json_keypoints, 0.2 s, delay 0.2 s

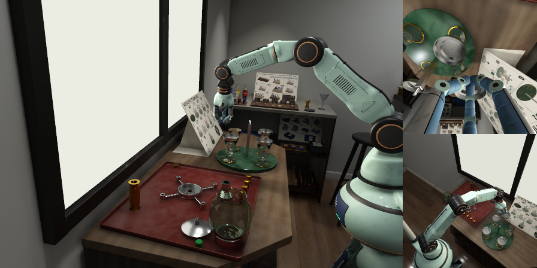R 600 -258 206, 4 -30 -95, 91 -39 16, 0, tips 0 -7 146, 7 4 147, -8 5 146. Base. Camera 352 1049 562, 25 -92 -31, -96 -27 4
{"arm": {"points": [595.2, -221.7, 320.1, 590.4, -253.8, 204.1, 608.9, -261.6, 207.3], "thumb": [0.0, -7.1, 146.2], "index": [6.7, 3.6, 146.5], "middle": [-8.2, 5.2, 146.4]}, "base": [0.0, 0.0, 0.000]}

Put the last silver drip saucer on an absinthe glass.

{"arm": {"points": [572.9, -294.8, 295.5, 561.3, -325.8, 179.7, 577.6, -336.9, 182.8], "thumb": [0.0, 2.3, 141.4], "index": [-5.9, -3.3, 138.6], "middle": [4.9, -3.7, 138.8]}, "base": [0.1, 0.2, 0.000]}
